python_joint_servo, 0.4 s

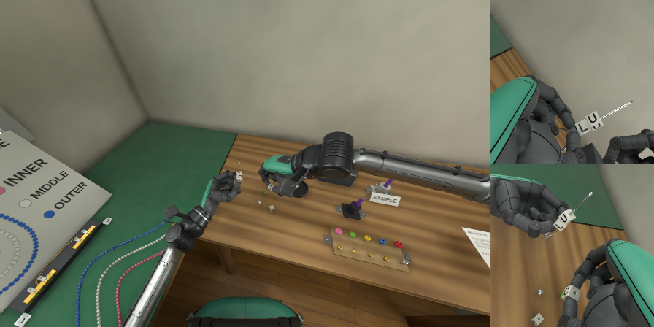R joints 77 59 -79 131 56 -60 37, 422 -75 894, -1 1 -100, 77 64 0, 3, tips 18 33 106, 18 58 108, 6 45 64, -10 42 57, -22 41 52. L joints -11 8 -14 111 112 -23 -11, 451 12 892, 26 -95 19, -97 -26 0, 0, tips 18 -37 106, 19 -56 108, 7 -44 67, -10 -42 60, -22 -41 54. Torso joints 230. Base. Head 0 38. Camera 147 0 1281, 69 0 -72, 0 -100 0
right.servo_j([1.340, 1.026, -1.386, 2.280, 0.981, -1.041, 0.645])
right.gripper.move(0.003)
right.move_thumb(0.018, 0.033, 0.106)
right.move_index(0.018, 0.058, 0.108)
right.move_middle(0.006, 0.045, 0.064)
right.move_ring(-0.010, 0.042, 0.057)
right.move_little(-0.022, 0.041, 0.052)
left.servo_j([-0.184, 0.138, -0.241, 1.943, 1.961, -0.398, -0.185])
left.gripper.move(0.000)
left.move_thumb(0.018, -0.037, 0.106)
left.move_index(0.019, -0.056, 0.108)
left.move_middle(0.007, -0.044, 0.067)
left.move_ring(-0.010, -0.042, 0.060)
left.move_little(-0.022, -0.041, 0.054)
torso.move(0.230)
base.move(0.000, 0.000, 0.000)
head.move(0.001, 0.663)

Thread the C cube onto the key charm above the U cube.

right.servo_j([1.500, 0.828, -1.267, 2.015, 1.461, -1.103, 0.141])
right.gripper.move(0.000)
right.move_thumb(0.018, 0.036, 0.105)
right.move_index(0.018, 0.054, 0.106)
right.move_ring(-0.011, 0.042, 0.057)
right.move_little(-0.021, 0.041, 0.053)
left.servo_j([-0.184, 0.139, -0.242, 1.944, 1.960, -0.398, -0.184])
left.move_thumb(0.018, -0.040, 0.104)
left.move_index(0.019, -0.053, 0.107)
left.move_middle(0.007, -0.044, 0.066)
